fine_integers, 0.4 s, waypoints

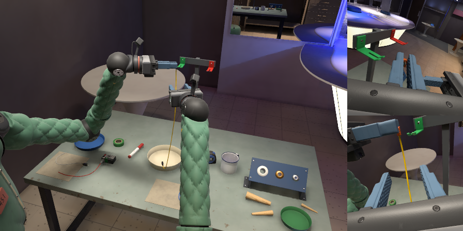R 757 223 527, 12 99 -5, 99 -12 0, 50. L 756 283 596, 97 -22 -4, -22 -97 8, 8. Camera 382 -704 977, 31 81 -50, 94 -34 3
75655,22307,52711,-13359,-11863,-12697,5000,75640,28260,59583,21157,-1563,20218,776

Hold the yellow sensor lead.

75543,22108,52906,-13361,-11863,-12695,5000,75589,28091,59581,21161,-1568,20218,0
